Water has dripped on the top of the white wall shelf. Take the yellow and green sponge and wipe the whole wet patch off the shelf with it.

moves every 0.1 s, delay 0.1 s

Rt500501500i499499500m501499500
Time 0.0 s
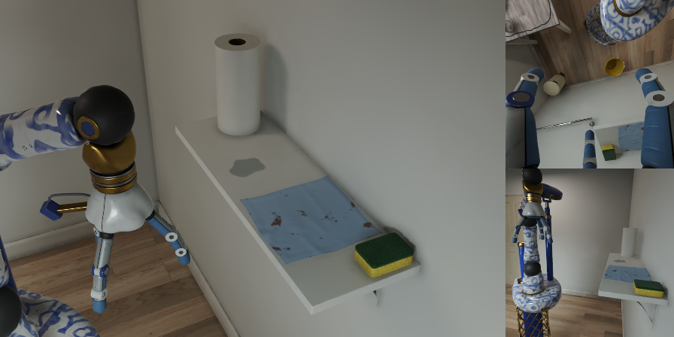C534 R451654416501600500532500595142t500418647i571541647m429541647e386631442

Rt500503500i494497501m506497501
Rt500504500i494497501m522487506
Rt500505500i494496500m522487505
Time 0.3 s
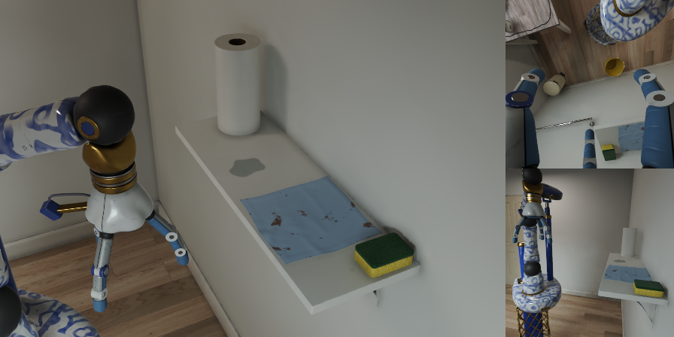C534 R451654416501600500532500595140t500420647i567539647m433539648e386631442

Rt500506500i494496500m522487503
Rt500507501i493496500m522487501
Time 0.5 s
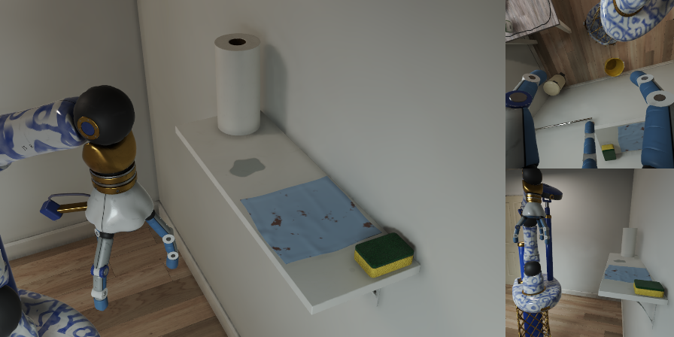C534 R451654416501600500532500595123t500424647i563536648m449529652e386631442

Rt500508501i492496500m522487499
Rt500509500i492496499m521488497
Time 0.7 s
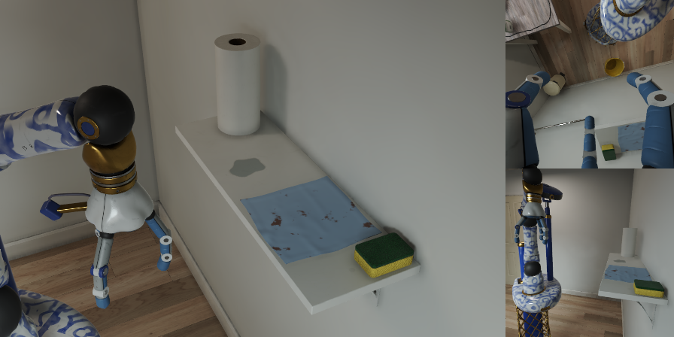C534 R451654416501600500532500595107t500428647i559534648m461522652e386631442

Rt500509500i493496499m520489496
Rt500509499i495497499m517490496
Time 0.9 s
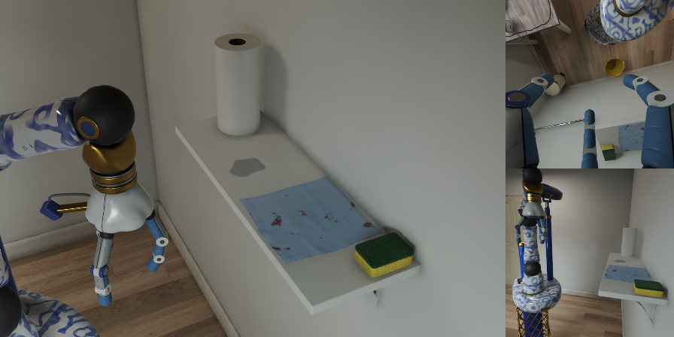C534 R451654416500600500532500595089t500434648i554531647m474515650e386631442

Rm513493497
hold
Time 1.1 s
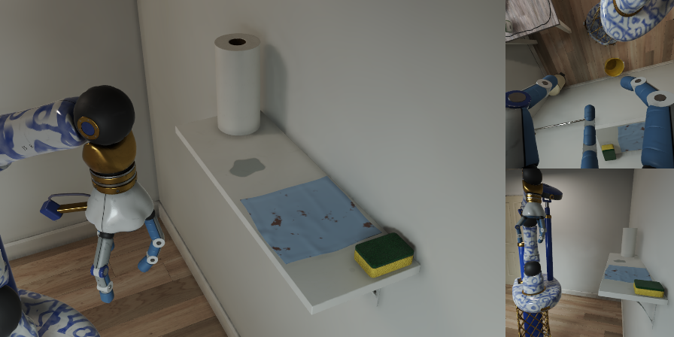C534 R451654416500600500532500595075t500440647i551529647m485509648e386631442

hold
R502500501
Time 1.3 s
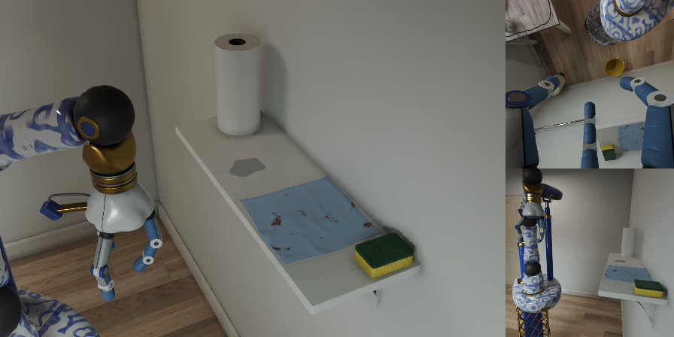C534 R451654416500600500532500595070t500442647i550529646m489506647e386631442

R510502505501499498500
R521504510501498495500
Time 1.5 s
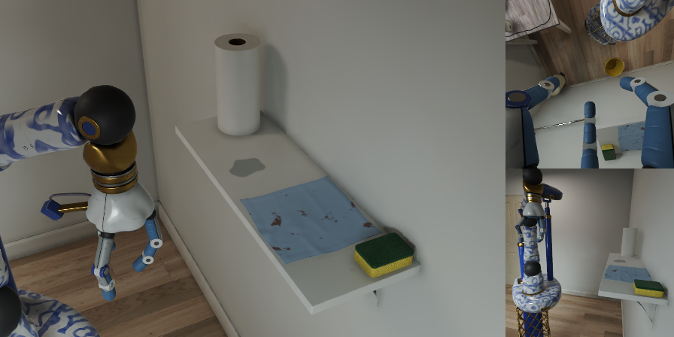C534 R452654416501600500532500595070t500442647i550529646m490506647e386631442

R534506515502498492500
R542507519503497490500
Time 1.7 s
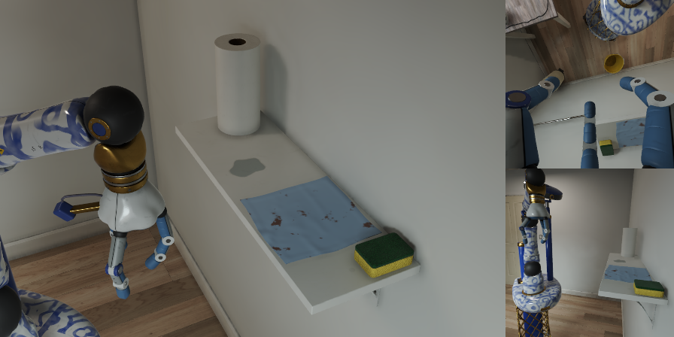C534 R458655419505600501530498595069t500442647i550529646m490506647e387631442

R547509522503497489500
R548509523503497488500
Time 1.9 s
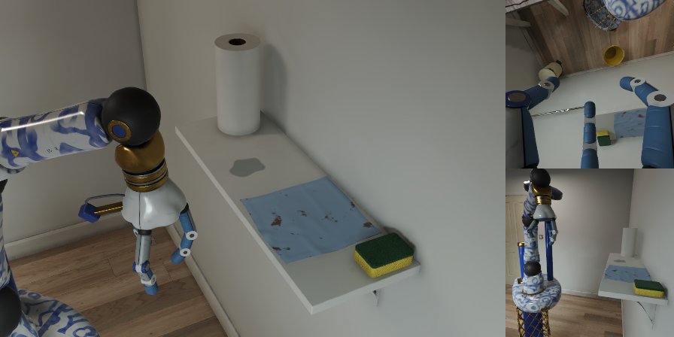C534 R467656423512599503528494596069t500442647i550529646m490506647e390632441

R549509523503497488500
R549508523504496488500
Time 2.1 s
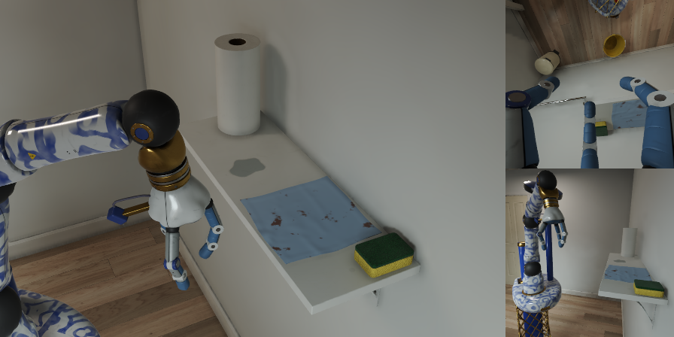C534 R478658428520598506525489596069t500442647i550529646m490506647e394633441

R549509523504496488500
R549509523504497487500
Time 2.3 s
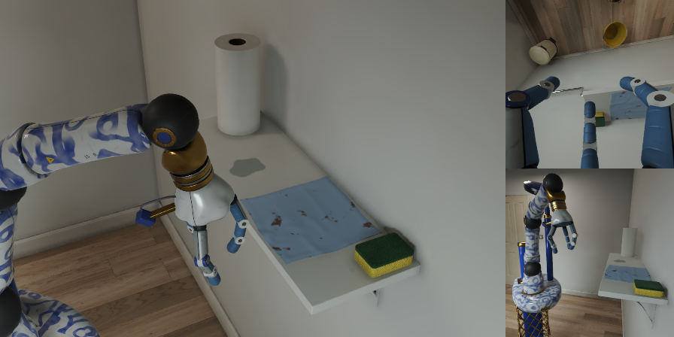C534 R488660433527596509521485597069t500442647i550529646m490506647e398634441

R549509522504497487500
R549509523504496488500
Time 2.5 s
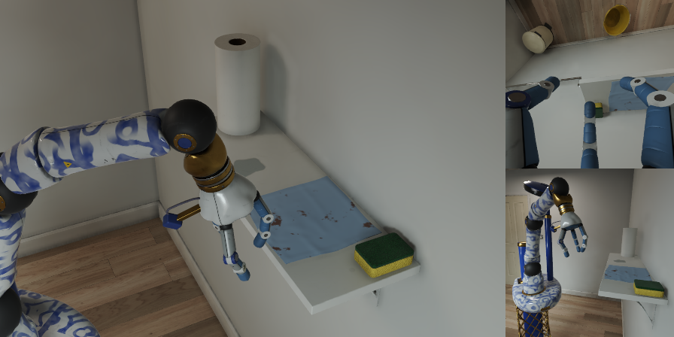C534 R499662438535593512518481597069t500442647i550529646m490506647e402635440

R550509522504496488500
R550509522504497488500
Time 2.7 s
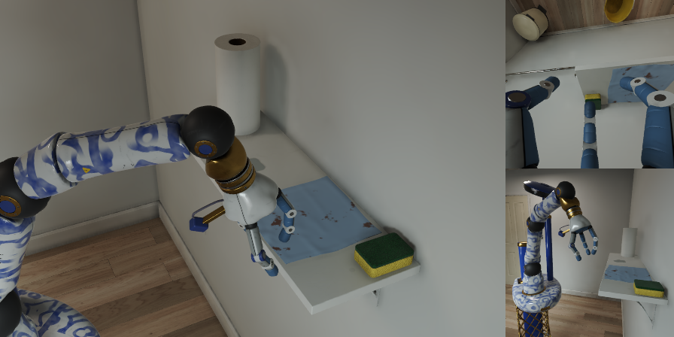C534 R509664443542590516513477596069t500442647i550529646m490506647e407637440

R549510522504497488500
R549510523504497488500
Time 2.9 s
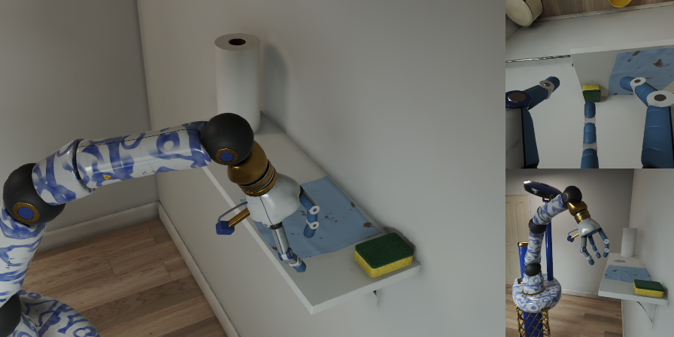C534 R520666447548586519509474596069t500442647i550529646m490506647e413640440

R549511523505497488500
R547513521505496488500
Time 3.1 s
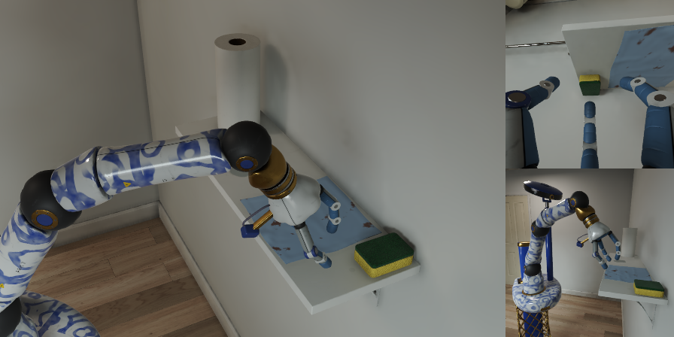C534 R531668452554581523505470595069t500442647i550529646m490506647e419643440

R545514520504497489500
R541514518504497490500
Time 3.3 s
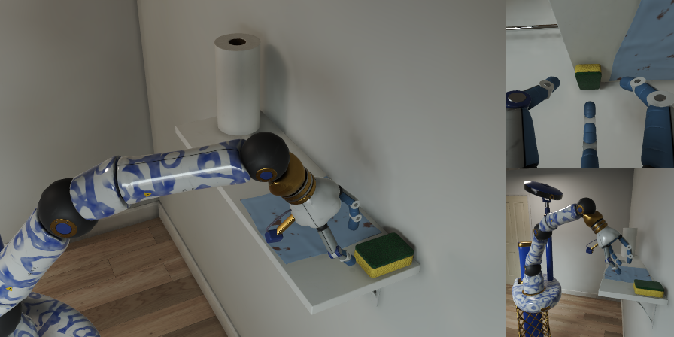C534 R540671457559576527499467594069t500442647i550529646m490506647e425647440

R532512514503498492500
R522508509503499494500
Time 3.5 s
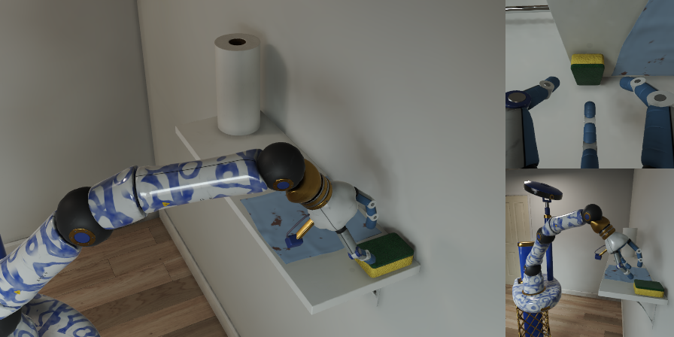C534 R549674461563571530495465593069t500442647i550529646m490506647e430652441

R511503505
hold
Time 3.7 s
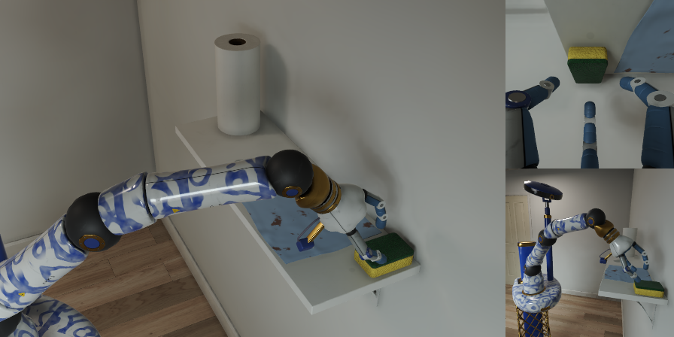C534 R553675462565569532494463593069t500442647i550529646m490506647e434655441

hold
hold
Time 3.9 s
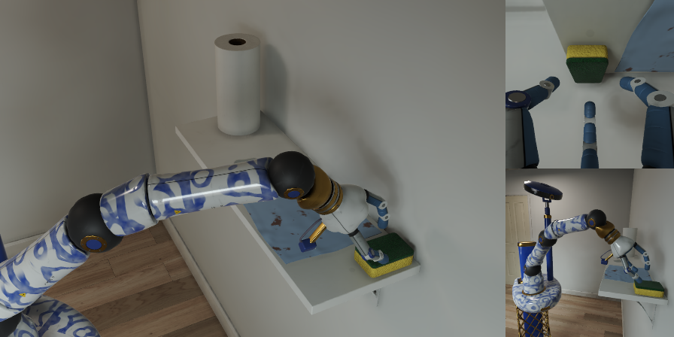C534 R553675463566568532494463593069t500442647i550529646m490506647e434656441

hold
R505506501
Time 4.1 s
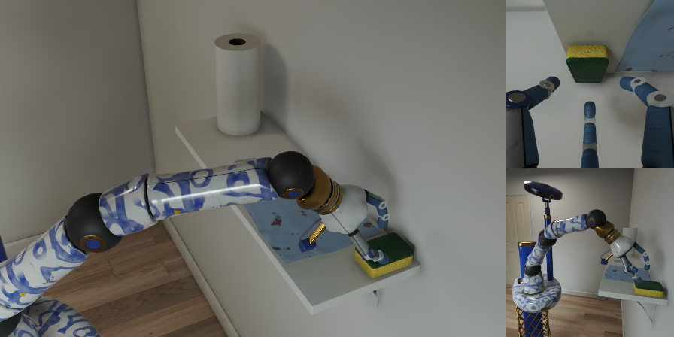C534 R553675463566568532494463593069t500442647i550529646m490506647e434656441

R510512503
R513517504
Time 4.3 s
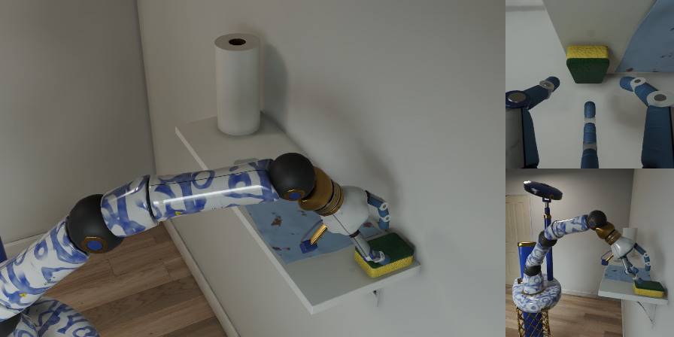C534 R554676463566568532494463593069t500442647i550529646m490506647e435656441

R512517504
R509516504
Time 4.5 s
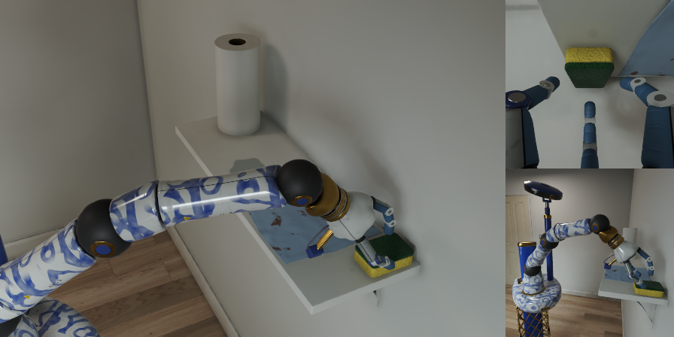C534 R557680464566568532494463593069t500442647i550529646m490506647e437659442

R506515503
R504513502
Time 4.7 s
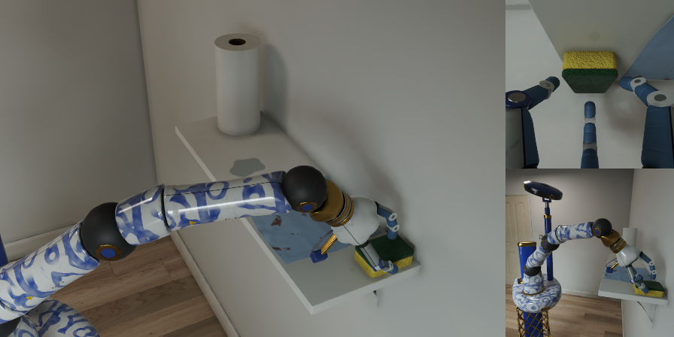C534 R559684464566568532494463593069t500442647i550529646m490506647e439661442

R503510502
R502505501
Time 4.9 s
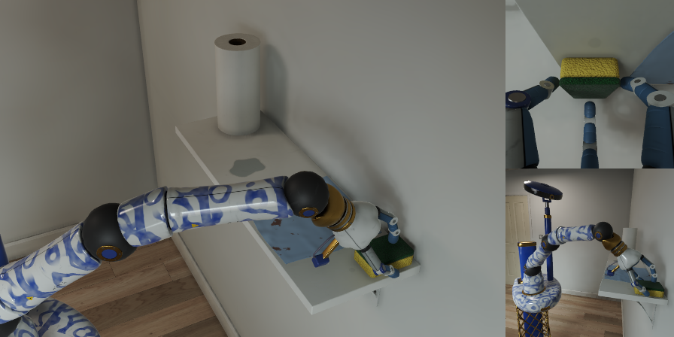C534 R560686465566568532494463593069t500442647i550529646m490506647e439662442

R501502501
hold
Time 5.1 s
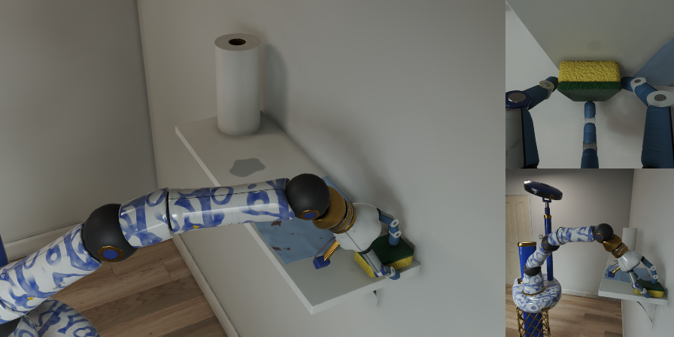C534 R560687465566568532494463593069t500442647i550529646m490506647e440662442

hold
Rt500513500i492495500
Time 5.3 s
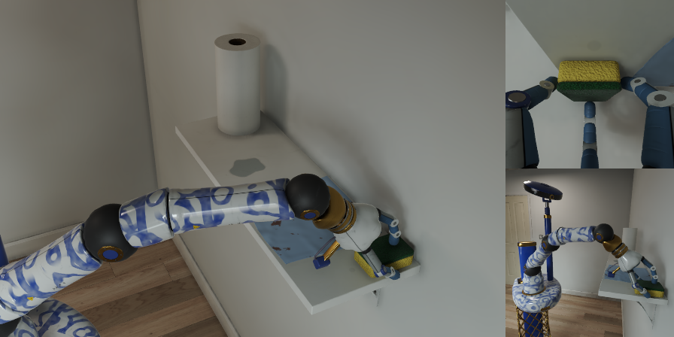C534 R560687465566568532494463593069t500442647i550529646m490506647e440662442

Rt500522500i482489500
Rt500520500i483490500
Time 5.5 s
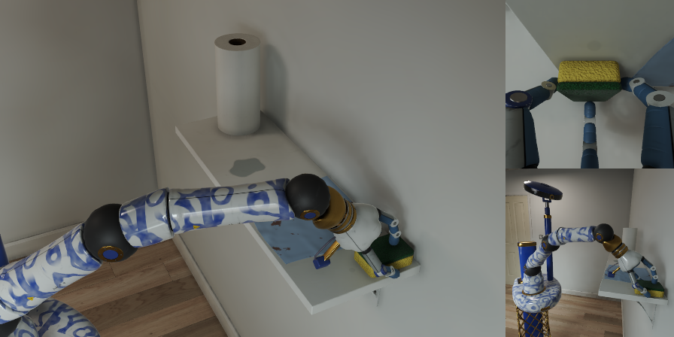C534 R560687465566568532494463593062t500449647i546527647m490506647e440662442

Ri488493500
hold
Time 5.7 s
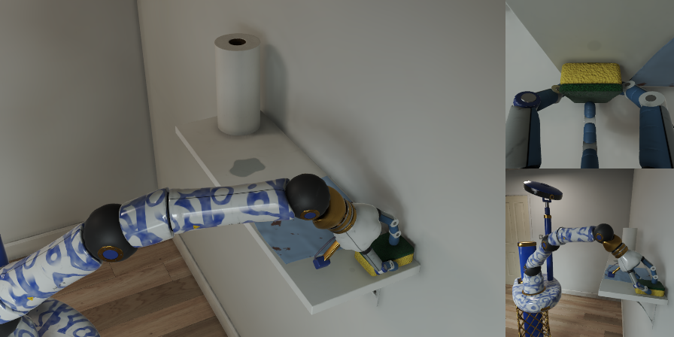C534 R560687465566568532494463593046t500461647i536522647m490506647e440662442

hold
hold
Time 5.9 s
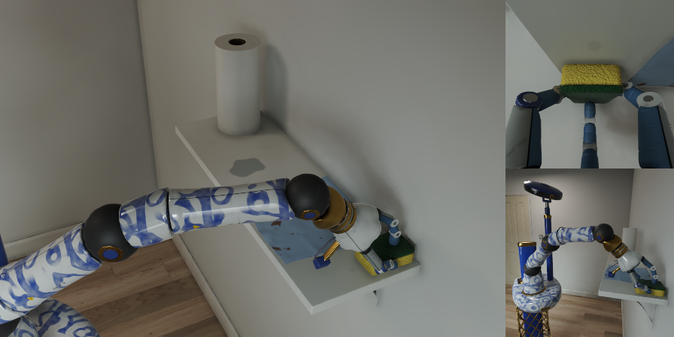C534 R560687465566568532494463593044t500462647i534521647m490506647e440662442

hold
hold
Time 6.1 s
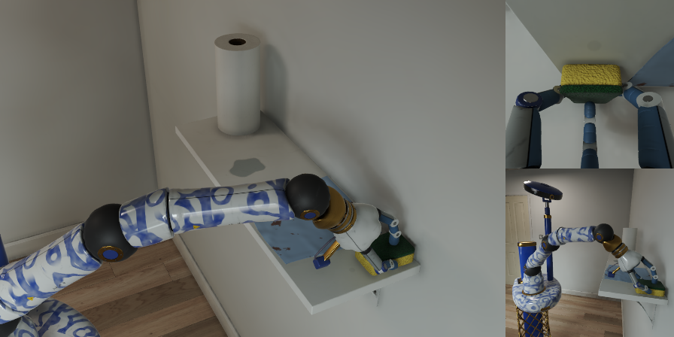C534 R560687465566568532494463593044t500462647i534521647m490506647e440662442

R494490501
R488480504
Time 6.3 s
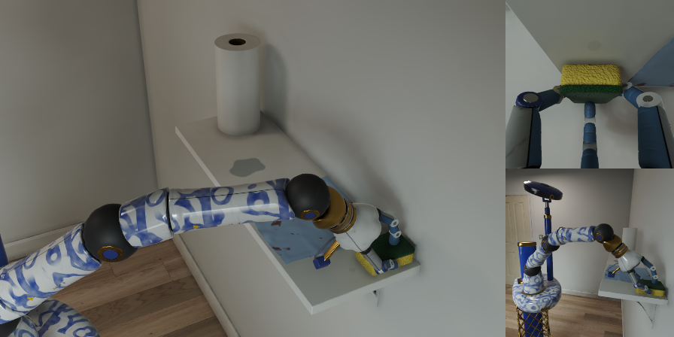C534 R560687465566568532494463593044t500462647i534521647m490506647e440662442

R478478513
R471483524500499500500
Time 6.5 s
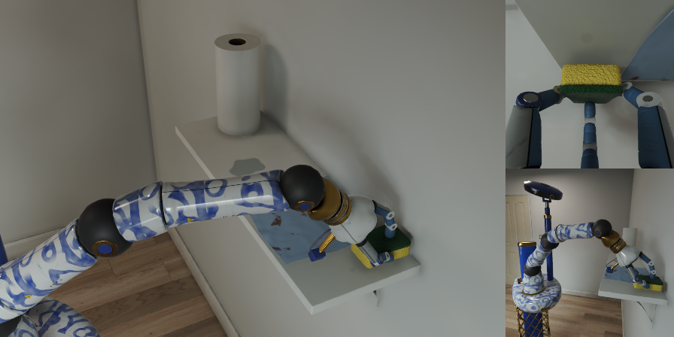C534 R557682466566568532494463593044t500462647i534521647m490506647e438659442

R465489533
R463495537
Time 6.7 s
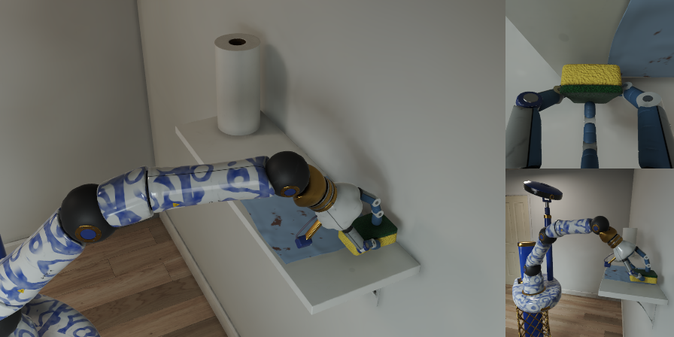C534 R550679472566568532493463593044t500462647i534521647m490506647e431653444

R463499539
R463500539
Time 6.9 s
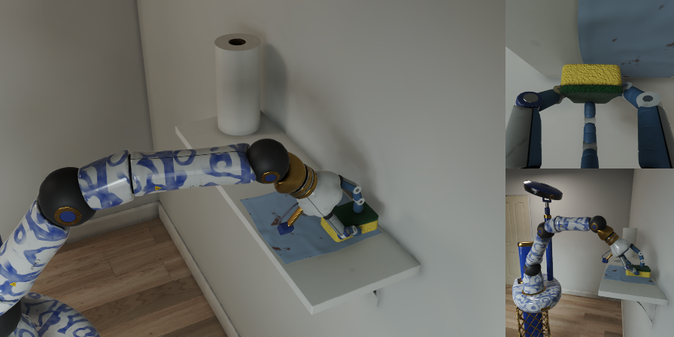C534 R542679481566568532493463593044t500462647i534521647m490506647e423646446

R463500539
R463500539
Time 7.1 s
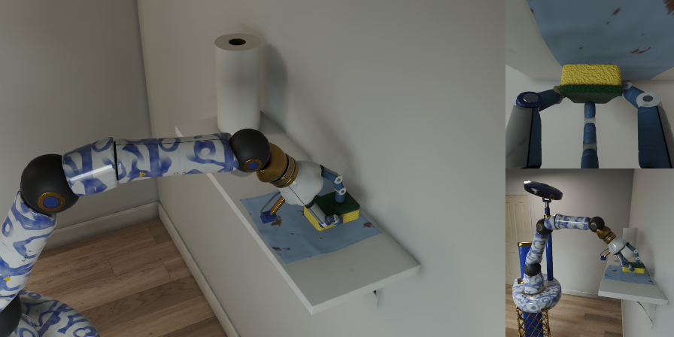C534 R535679489566568532493463593044t500462647i534521647m490506647e416642449

R463500539
R464500539
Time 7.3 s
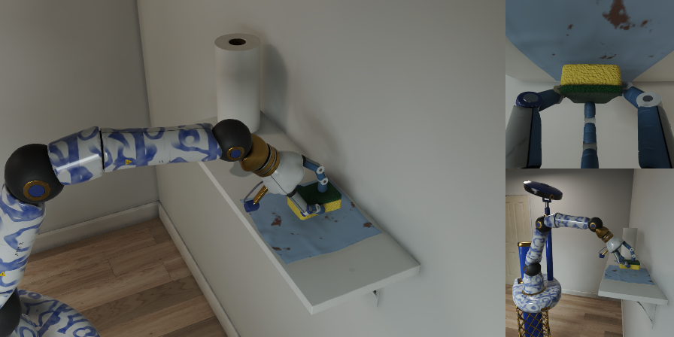C534 R527679497566568532493463593044t500462647i534521647m490506647e410638452

R464501540499499500500
R464501540
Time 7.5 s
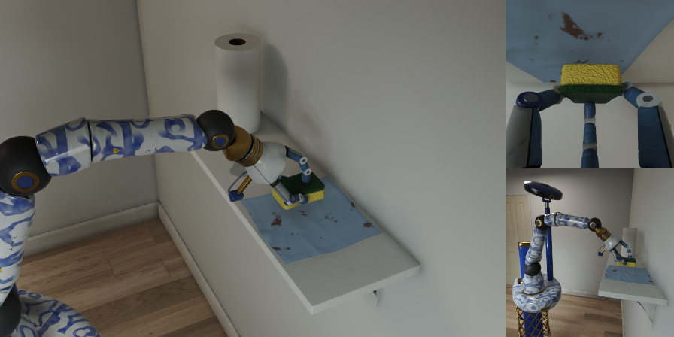C534 R519679506566568532493463593044t500462647i534521647m490506647e404636454

R463501539500499501500
R464502539
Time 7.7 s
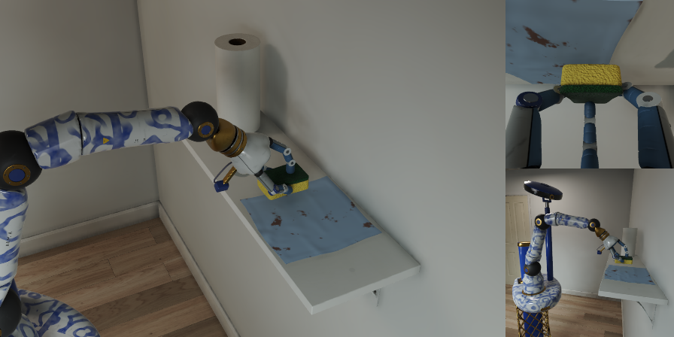C534 R512679514566568532492464593044t500462647i534521647m490506647e400635456

R466504537
R469504533
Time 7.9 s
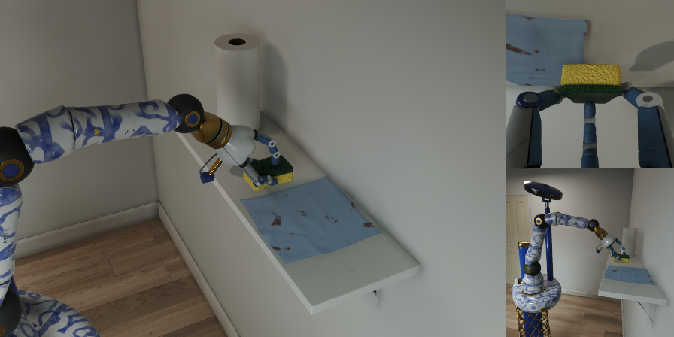C534 R504680523566568533492463593044t500462647i534521647m490506647e396634457

R476503525
R483503517
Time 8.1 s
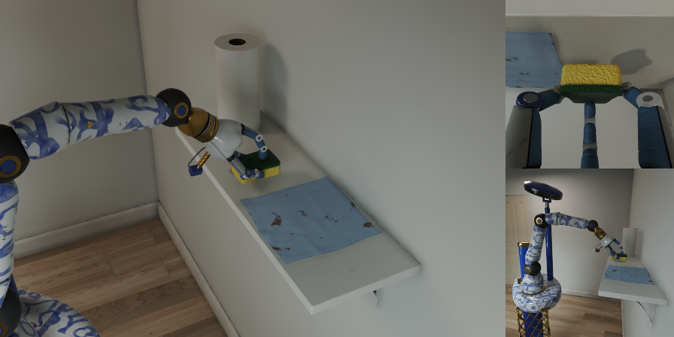C534 R498681529566568533492463593044t500462647i534521647m490506647e393633458

R492502508500499500500
hold
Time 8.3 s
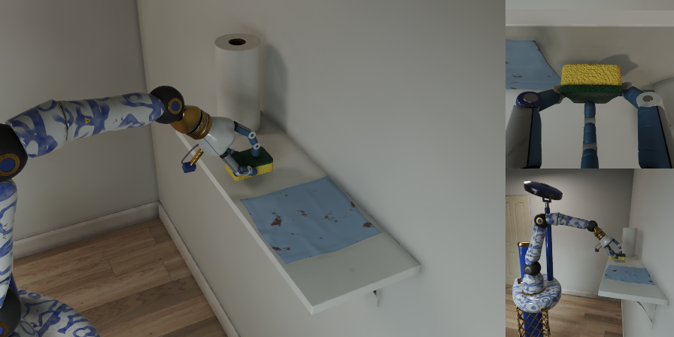C534 R495681532565568533492463593044t500462647i534521647m490506647e392633459

R500500500
hold
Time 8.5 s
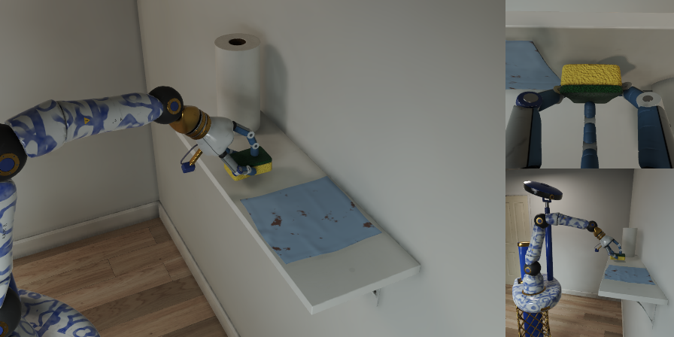C534 R495682532565568533491463593044t500462647i534521647m490506647e392633459

R499501501
R496507503
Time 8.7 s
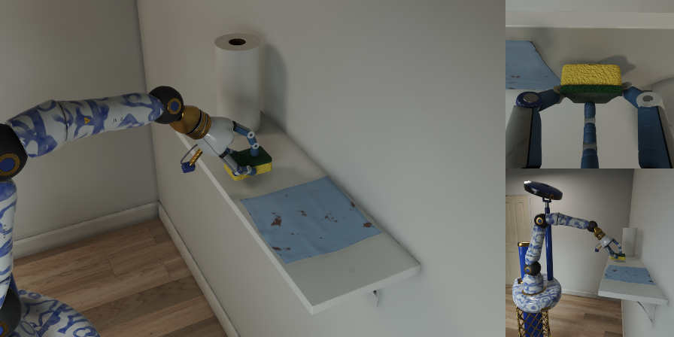C534 R495682533565568533491463593044t500462647i534521647m490506647e392633459

R493515507
R493517509
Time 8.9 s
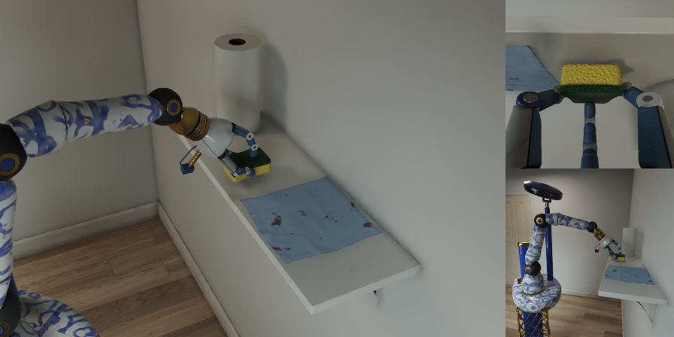C534 R494684533565568533491463593044t500462647i534521647m490506647e392633459

R494516509
R492510513
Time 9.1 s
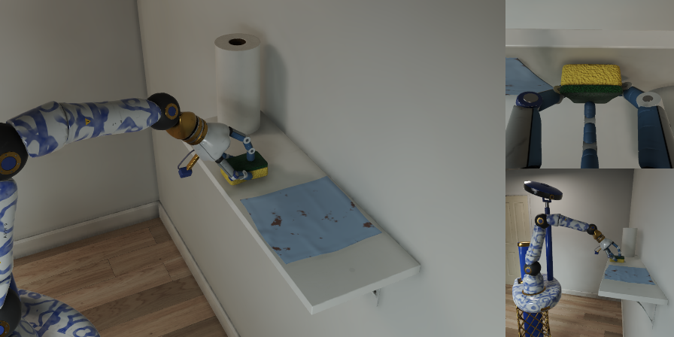C534 R492687536565568533491463593044t500462647i534521647m490506647e392633460

R489504519
R488501524
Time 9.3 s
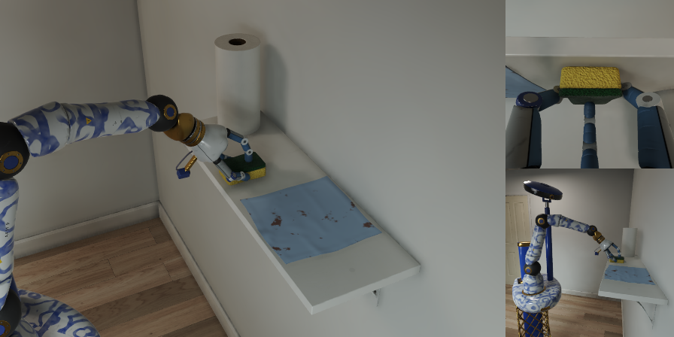C534 R491689538565568533491463593044t500462647i533520647m489506647e392633461

R490501525
R496501524
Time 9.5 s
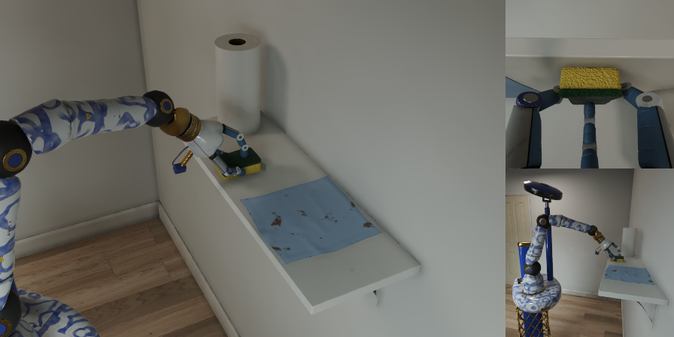C534 R488689543565568533491464593044t500462647i533520647m489506647e393634463

R503501522
R513501515
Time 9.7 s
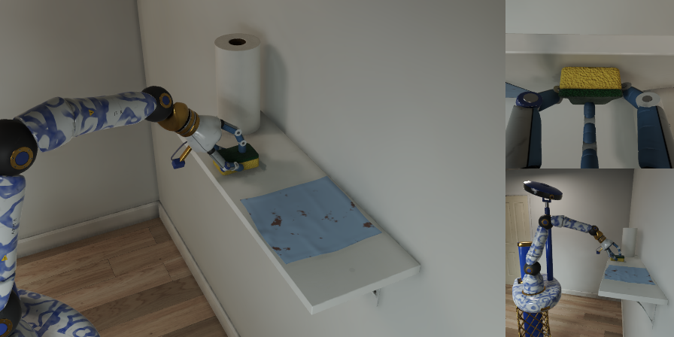C534 R487689548565568533491464593044t500462647i533520647m489506647e394635465

R520501507
R521501494
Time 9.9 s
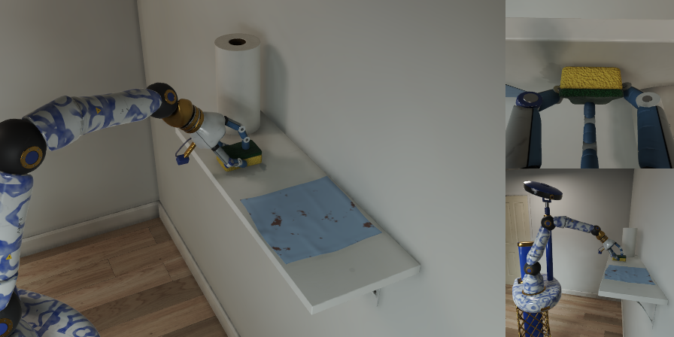C534 R490689551565568533491464593043t500462647i533521647m489506647e397636468

R517501483
R515500477
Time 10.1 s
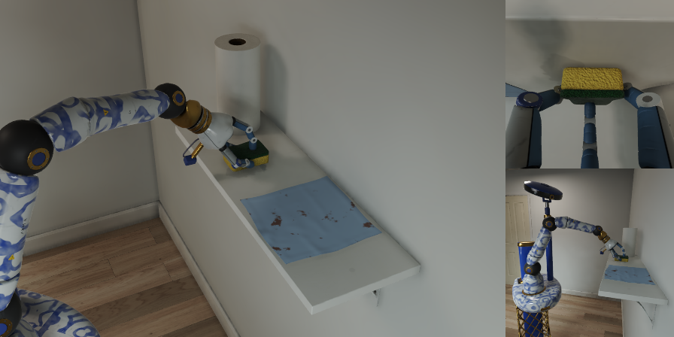C534 R494689549565568533491463593043t500463647i533521647m490507647e400637469

R513499476
R512495478
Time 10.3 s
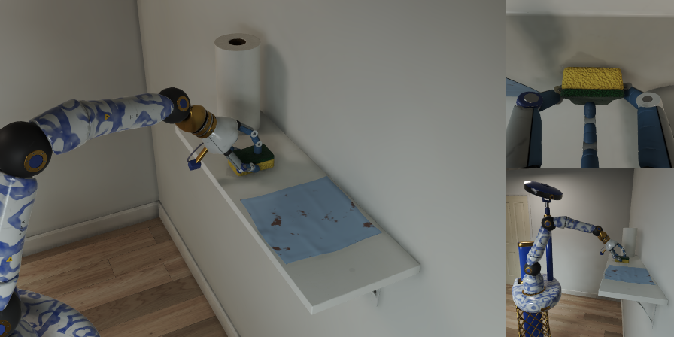C534 R497689545565568533491463593043t500463647i533521647m489507647e400637467

R512489479
R513481480
